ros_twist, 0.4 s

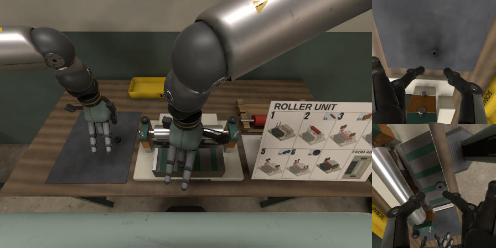R 319 -1 151, 0 0 -100, -96 28 0, 35, tips 0 -27 145, 23 102 129, 0 25 146, -23 99 132. L 443 281 81, 0 1 -100, 100 -2 0, 39, tips 0 29 145, 23 -103 129, 0 -27 147, -23 -99 132. Base. Head 0 55. Camera 126 3 558, 57 0 -82, 0 -100 0

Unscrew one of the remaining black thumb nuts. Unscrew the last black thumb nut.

right_twist: {linear: {x: 0.093, y: -0.121, z: 0.038}, angular: {x: -0.02, y: -0.01, z: -1.91}}
right_gripper: {position: 0.036}
right_thumb: {thumb_x: 0.000, thumb_y: 0.000, thumb_z: 0.000}
right_index: {index_x: 0.000, index_y: 0.000, index_z: 0.000}
right_middle: {middle_x: 0.000, middle_y: 0.000, middle_z: 0.000}
right_ring: {ring_x: 0.000, ring_y: 0.000, ring_z: 0.000}
left_twist: {linear: {x: 0.002, y: -0.119, z: 0.169}, angular: {x: -0.01, y: 0.02, z: -0.83}}
left_gripper: {position: 0.036}
left_thumb: {thumb_x: 0.000, thumb_y: 0.001, thumb_z: 0.002}
left_index: {index_x: 0.000, index_y: -0.001, index_z: -0.001}
left_middle: {middle_x: 0.000, middle_y: -0.003, middle_z: 0.002}
left_ring: {ring_x: 0.000, ring_y: -0.002, ring_z: -0.001}
cmd_vel: {linear: {x: 0.000, y: 0.000}, angular: {z: 0.000}}
head: {pan: 0.00, tilt: 0.00}
